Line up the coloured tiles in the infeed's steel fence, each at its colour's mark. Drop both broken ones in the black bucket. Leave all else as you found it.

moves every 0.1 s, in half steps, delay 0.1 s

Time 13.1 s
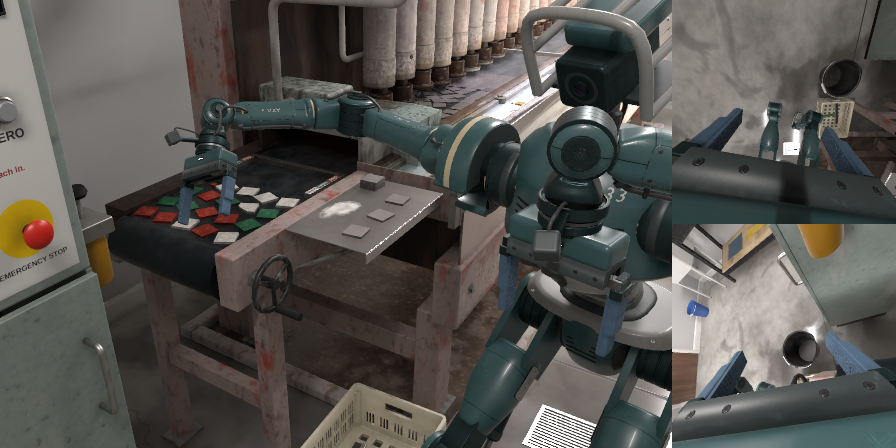C526 R428624519489574434426539555110e506589575 L554601393500600500432500574110e625558367

R488494688539592472500e538410498
R497476674537586480500e532416487
R502458657534580489500e529418480
R506444638532574496500e523424473
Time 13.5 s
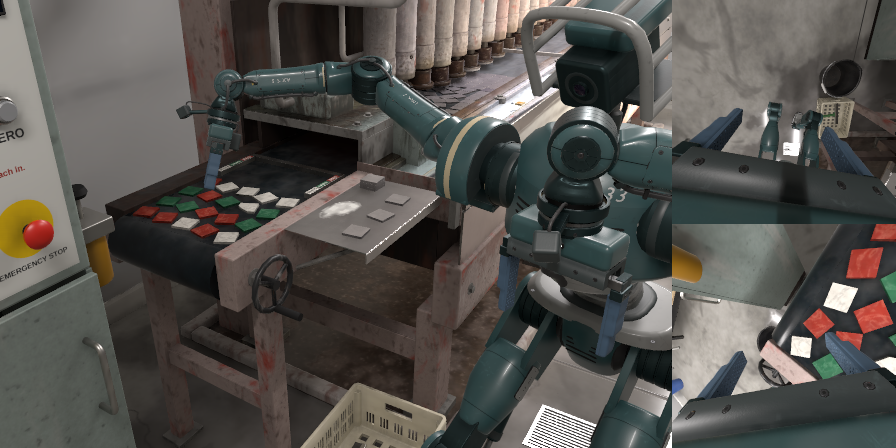C526 R425622558474591469485528595110e514571576 L554602393500600500432500574110e625558367

R508436617529566500500e518432470
R509432596526556505500e514442469
R508432578522548508500e512450467
R506438560518540509500
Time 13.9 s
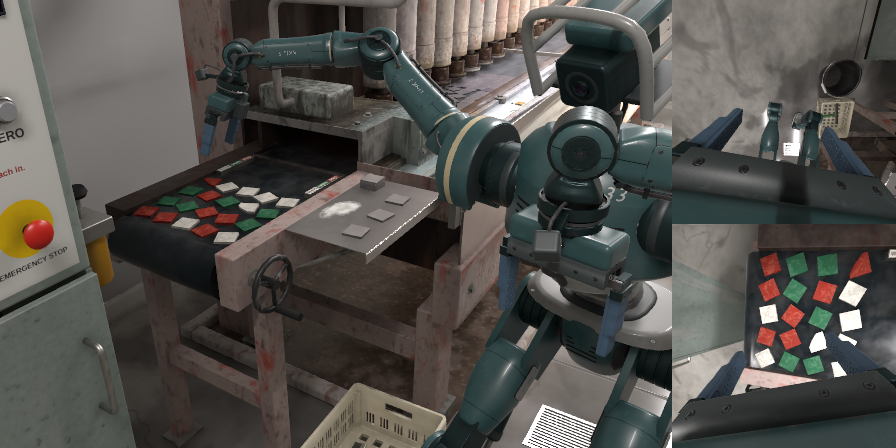C526 R426609583468595502532509594110e518556570 L554602393500600500432501574110e625558367

R505444544516530507500
R504456532511522506500
R502470520509516504500
R500486510505508503500
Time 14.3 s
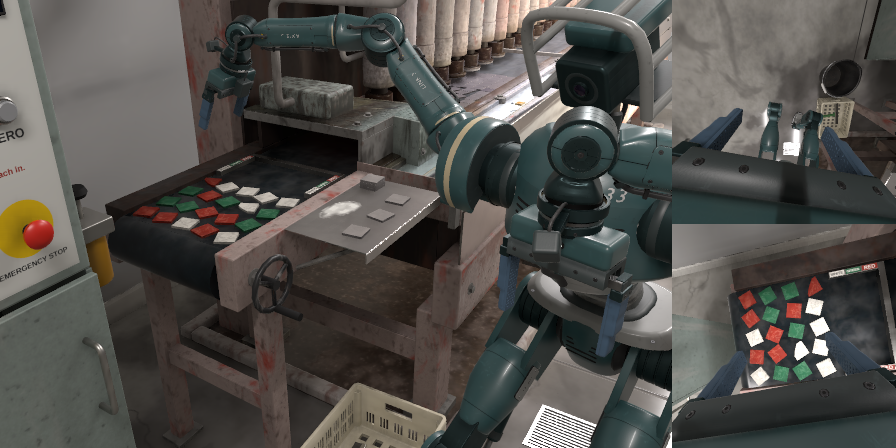C526 R427597593465592521553501585110e519550564 L554602393500600500432500574110e625558367

hold
hold
hold
hold
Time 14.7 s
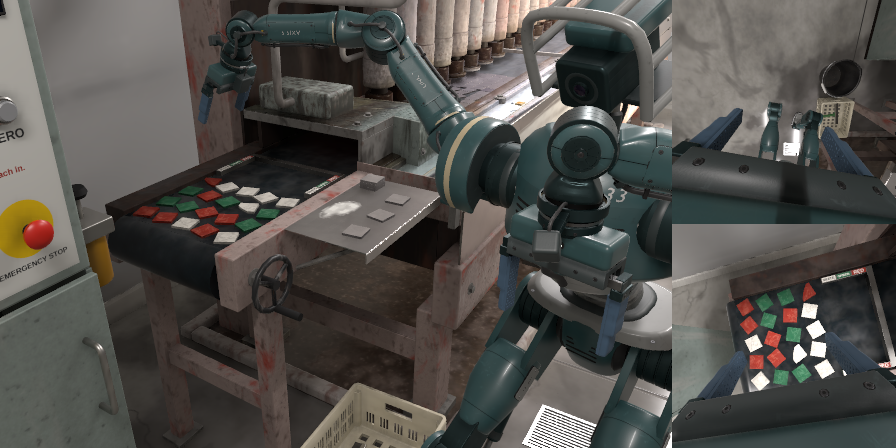C526 R427596595465591524556500583110e520549563 L554602393500600500432500574110e625558367

B500498500
B501494500
B502493500
hold
hold
